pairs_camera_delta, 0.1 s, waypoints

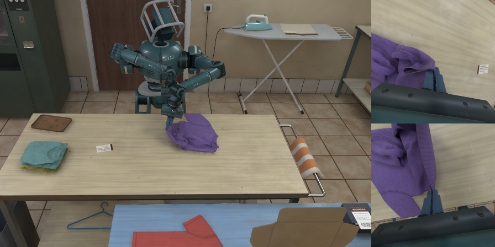R -86 -92 1920, -2 91 41, -100 0 -6, 2. L -93 24 1770, -25 91 32, -96 -19 -19, 3. Base. Camera 2050, 3 -80 -59

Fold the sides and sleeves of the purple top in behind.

R: position x=-1 y=+0 z=-1 rotation rx=+0.3 ry=-0.2 rz=-0.2 grip=-1 | L: position x=+0 y=+0 z=+0 rotation rx=+0.3 ry=-0.5 rz=+0.5 grip=-3 | base forward=+0 left=-26 turn_left=+0.0
